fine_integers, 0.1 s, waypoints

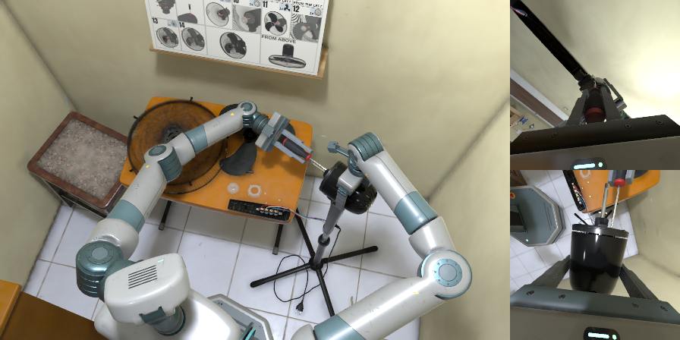R 625 -213 983, 1 -3 -100, 97 -23 1, 108. L 699 -29 926, -23 -97 7, 84 -16 52, 30. Base. Camera 29 -257 2259, 37 23 -90, 48 -88 -3
62482,-21328,98329,24416,19341,-215,10769,69907,-2885,92603,14640,6146,-9943,2951,0,0,0

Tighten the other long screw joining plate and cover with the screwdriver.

62543,-21349,98282,24454,19340,-98,9771,69929,-2913,92526,11915,12839,-16310,24,33,33,6
